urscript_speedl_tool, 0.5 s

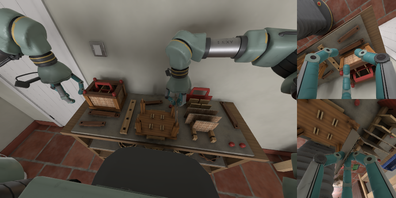R 135 344 310, 15 99 -4, 97 -15 -17, 1, tips 0 -12 145, 7 5 143, -3 5 145. L -332 302 314, 1 100 0, -99 1 14, 44, tips 0 30 146, 26 -15 146, -26 -15 147. Base. Camera 567, 0 72 70, 100 0 0

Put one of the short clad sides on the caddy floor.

speedl(in_tool([-0.004, 0.027, 0.019, 0.26, 0.03, -0.07]), a=5) # right
rq_move(193) # right
set_thumb([0.000, 0.000, 0.000]) # right
set_index([0.000, 0.000, 0.000]) # right
set_middle([0.000, 0.000, 0.000]) # right
speedl(in_tool([0.000, -0.001, 0.000, 0.00, 0.00, 0.00]), a=5) # left
rq_move(177) # left
set_thumb([0.000, 0.000, 0.000]) # left
set_index([0.000, 0.000, 0.000]) # left
set_middle([0.000, 0.000, 0.000]) # left
set_base([0.000, 0.000, 0.000])
